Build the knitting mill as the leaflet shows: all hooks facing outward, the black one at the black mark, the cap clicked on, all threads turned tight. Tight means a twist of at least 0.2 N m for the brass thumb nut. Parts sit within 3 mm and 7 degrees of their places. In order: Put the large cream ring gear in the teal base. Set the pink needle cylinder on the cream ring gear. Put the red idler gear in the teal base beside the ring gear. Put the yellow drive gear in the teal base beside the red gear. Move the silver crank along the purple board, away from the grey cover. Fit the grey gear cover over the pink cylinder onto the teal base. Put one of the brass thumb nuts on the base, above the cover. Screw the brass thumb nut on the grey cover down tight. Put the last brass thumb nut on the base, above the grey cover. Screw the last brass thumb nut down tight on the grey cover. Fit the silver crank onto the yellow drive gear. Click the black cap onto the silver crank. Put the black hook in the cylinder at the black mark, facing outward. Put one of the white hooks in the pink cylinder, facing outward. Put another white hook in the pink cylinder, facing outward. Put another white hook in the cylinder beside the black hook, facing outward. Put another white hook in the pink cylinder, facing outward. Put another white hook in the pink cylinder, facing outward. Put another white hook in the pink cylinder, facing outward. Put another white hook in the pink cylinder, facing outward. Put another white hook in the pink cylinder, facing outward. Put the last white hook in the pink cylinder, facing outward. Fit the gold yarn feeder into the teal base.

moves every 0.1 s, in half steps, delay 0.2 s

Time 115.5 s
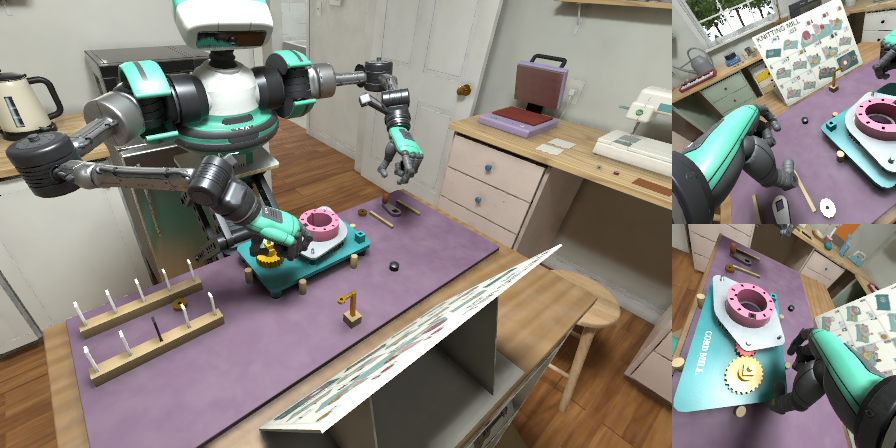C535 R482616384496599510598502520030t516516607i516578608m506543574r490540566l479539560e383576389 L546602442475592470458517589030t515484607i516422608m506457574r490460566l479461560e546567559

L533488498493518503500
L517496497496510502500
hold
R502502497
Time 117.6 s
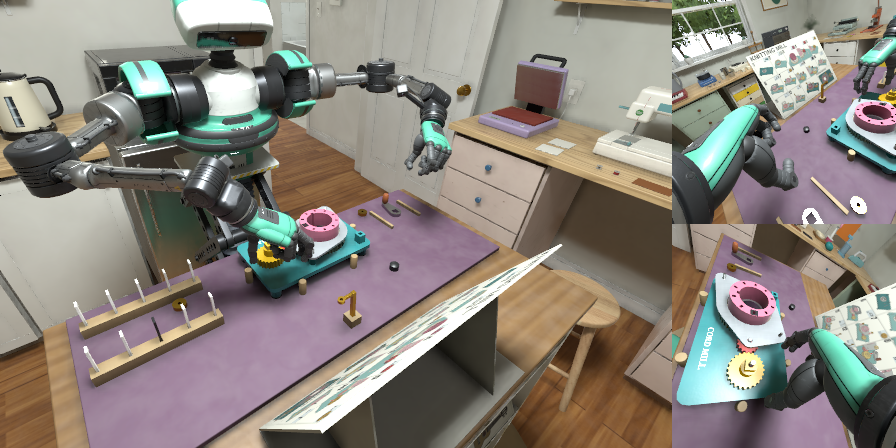C535 R480617383496599510598502521078t515501624i524592626m506596625r490540566l479539560e382576390 L557596443464588470477523595030t515484607i516422608m506457574r490460566l479461560e547567555

R422508468496484499500t500514500i500488500m500488500
R413514464496482499500t500506500i500489500m500488500
R408518461494482498500t500503500i500495500m500495500
R405524462494482498500t500502500i500496500m500495500
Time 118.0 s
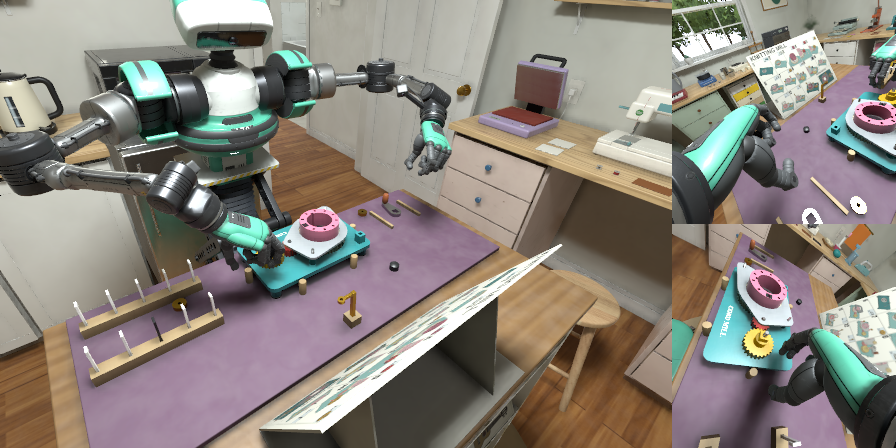C535 R466617378496600506595502530049t515516624i524579625m506581625r490540566l479539560e372577391 L557596443464588470477523595030t515484607i516422608m506457574r490460566l479461560e547567555

R406524460494482498500
R411524461496482499500t500501500
R418522463497484498500t500506499i500496499m500496499r500500498l500500498
R437526471498488499500t500501500i500499500m500499500r501500500l501500500
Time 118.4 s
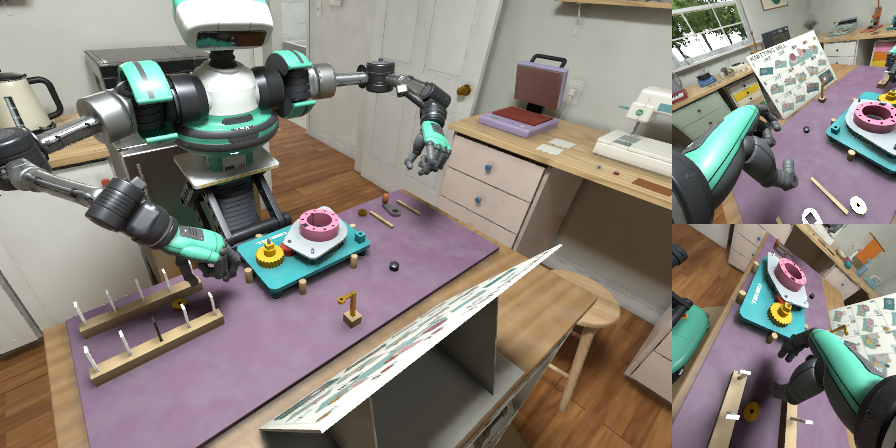C535 R447622371498600502591502542041t515518624i524574625m506575625r490540566l479539560e360577396 L557596443464588470477523595030t515484607i516422608m506457574r490460566l479461560e547567555

R454530478497490501500i500501500r500500501
R477528487r500500501l500500501
R491524492 L504504498
R501516496e477484513
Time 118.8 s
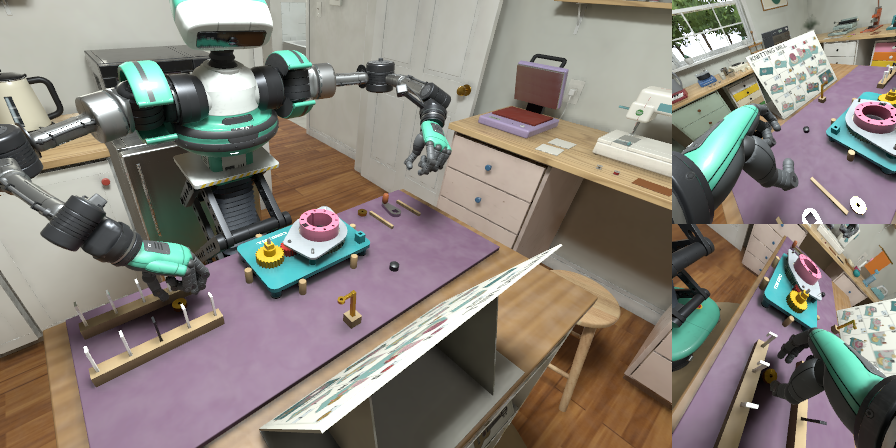C535 R434626367499600499587502550038t515520624i524573625m506573625r490540566l479539559e354577399 L557596443464588470477523595030t515484607i516422608m506457574r490460566l479461560e547567556

hold
hold
hold
hold
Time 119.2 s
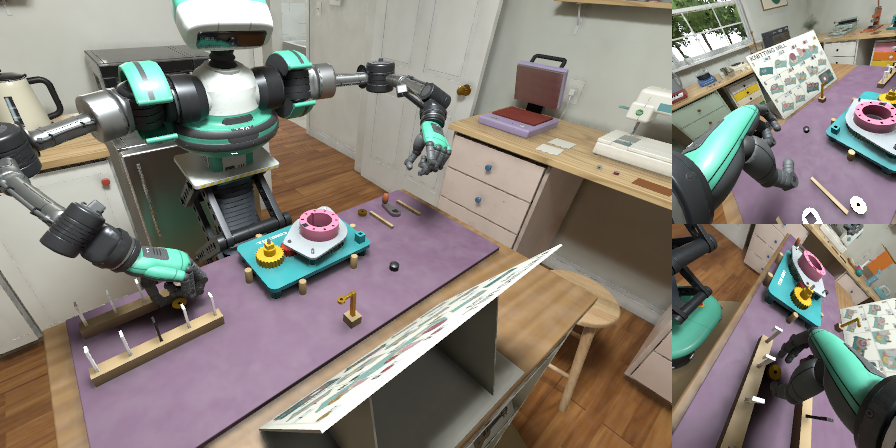C535 R434628367498600499587502550039t515520624i524574625m506573625r490540566l478539559e353576400 L557596443464588470477523595030t515484607i516422608m506457574r490460566l479461560e547567556

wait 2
R501508496
R499514494
R499522494
R499524494
R501522496
